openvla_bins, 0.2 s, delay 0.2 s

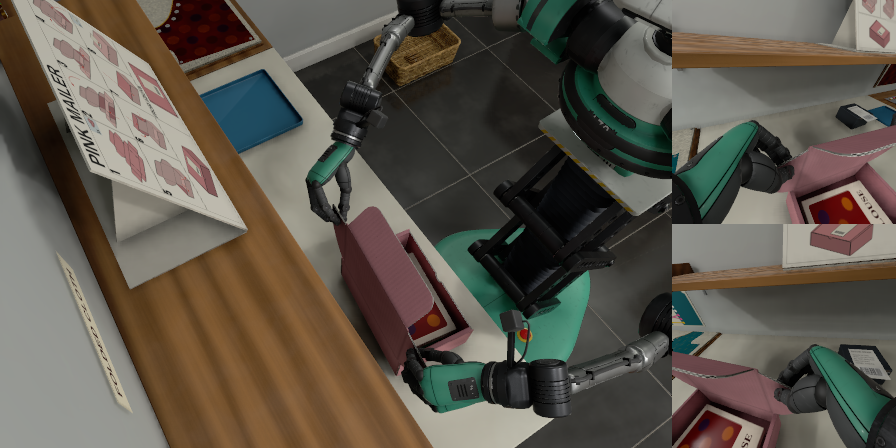R 6 -14 1039, 25 91 33, -90 34 -26, 0, tips 15 41 124, 20 54 125, 4 54 125, -12 52 122, -28 51 109. L 132 216 901, -30 -14 94, 91 -33 25, 0, tips 16 -39 124, 21 -52 125, 5 -51 125, -13 -49 122, -27 -49 109. Base. Camera 1884, 1 -51 -86

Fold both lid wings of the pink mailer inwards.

133 128 129 128 140 150 0 128 128 128 128 128 128 128 128 128 128 128 128 128 128 128 132 127 129 131 113 105 0 128 128 128 128 128 128 128 128 128 128 128 128 128 128 128 128 128 128
